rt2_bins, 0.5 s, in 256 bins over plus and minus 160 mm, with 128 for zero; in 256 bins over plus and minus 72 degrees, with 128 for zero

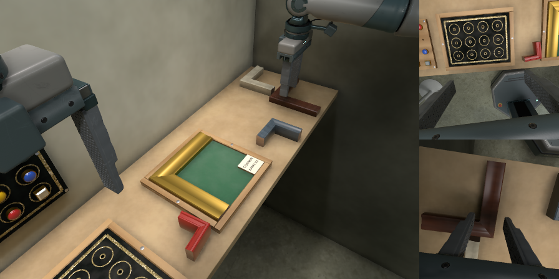R 567 -498 63, 0 0 -100, 7 100 0, 53. L 563 229 301, 0 0 -100, 0 -100 0, 128. Base. Camera 342 271 553, 43 -61 -67, -84 -54 -5

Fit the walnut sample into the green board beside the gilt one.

0 128 128 105 128 128 128 149 128 128 128 128 128 128 0 128 128 128
